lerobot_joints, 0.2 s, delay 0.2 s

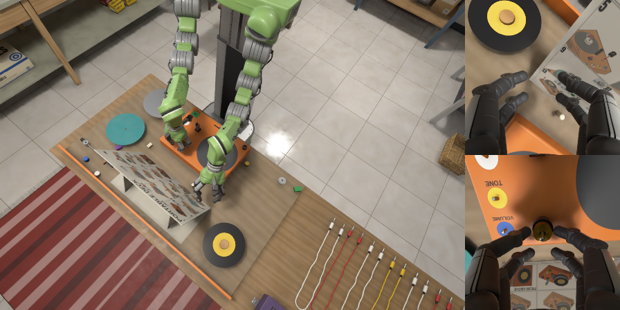R joints -36 46 48 16 125 141 74, 553 151 109, -1 0 -100, 4 100 0, 31, tips 19 -23 146, 18 24 147, -18 21 146, -18 -20 146. L joints 20 22 47 61 136 125 -114, 661 411 133, 47 17 -87, 60 -78 17, 42, tips 18 29 146, 18 -29 146, -18 -30 147, -18 30 147. Torso joints 640. Base. Camera 876 588 1114, -39 -20 -90, -61 78 10
{"right_j1.pos": -36.4, "right_j2.pos": 45.5, "right_j3.pos": 48.0, "right_j4.pos": 15.9, "right_j5.pos": 125.0, "right_j6.pos": 141.5, "right_j7.pos": 73.9, "right_grip.pos": 25, "right_thumb_x.pos": 18.7, "right_thumb_y.pos": -23.2, "right_thumb_z.pos": 146.0, "right_index_x.pos": 18.4, "right_index_y.pos": 23.9, "right_index_z.pos": 146.7, "right_middle_x.pos": -18.4, "right_middle_y.pos": 20.6, "right_middle_z.pos": 145.8, "right_ring_x.pos": -18.4, "right_ring_y.pos": -20.4, "right_ring_z.pos": 146.0, "left_j1.pos": 20.1, "left_j2.pos": 22.3, "left_j3.pos": 46.8, "left_j4.pos": 60.9, "left_j5.pos": 136.3, "left_j6.pos": 124.5, "left_j7.pos": -113.8, "left_grip.pos": 34, "left_thumb_x.pos": 18.4, "left_thumb_y.pos": 29.2, "left_thumb_z.pos": 146.3, "left_index_x.pos": 18.4, "left_index_y.pos": -29.1, "left_index_z.pos": 146.4, "left_middle_x.pos": -18.4, "left_middle_y.pos": -29.9, "left_middle_z.pos": 146.7, "left_ring_x.pos": -18.4, "left_ring_y.pos": 29.6, "left_ring_z.pos": 146.5, "t1.pos": 640.1, "forward.pos": 0.0, "left.pos": 0.0, "turn_left.pos": 0.0}

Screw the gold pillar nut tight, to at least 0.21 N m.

{"right_j1.pos": -38.1, "right_j2.pos": 47.4, "right_j3.pos": 47.8, "right_j4.pos": 13.5, "right_j5.pos": 126.0, "right_j6.pos": 139.8, "right_j7.pos": 22.6, "right_grip.pos": 25, "right_thumb_x.pos": 18.7, "right_thumb_y.pos": -23.4, "right_thumb_z.pos": 146.1, "right_index_x.pos": 18.4, "right_index_y.pos": 23.5, "right_index_z.pos": 146.2, "right_middle_x.pos": -18.4, "right_middle_y.pos": 22.7, "right_middle_z.pos": 146.3, "right_ring_x.pos": -18.4, "right_ring_y.pos": -22.8, "right_ring_z.pos": 146.5, "left_j1.pos": 20.1, "left_j2.pos": 22.6, "left_j3.pos": 47.2, "left_j4.pos": 60.6, "left_j5.pos": 135.9, "left_j6.pos": 125.2, "left_j7.pos": -114.2, "left_grip.pos": 34, "left_thumb_x.pos": 18.4, "left_thumb_y.pos": 29.3, "left_thumb_z.pos": 146.2, "left_index_x.pos": 18.4, "left_index_y.pos": -29.4, "left_index_z.pos": 146.4, "left_middle_x.pos": -18.4, "left_middle_y.pos": -30.4, "left_middle_z.pos": 146.9, "left_ring_x.pos": -18.4, "left_ring_y.pos": 29.6, "left_ring_z.pos": 146.4, "t1.pos": 636.0, "forward.pos": 0.0, "left.pos": 0.1, "turn_left.pos": 0.0}
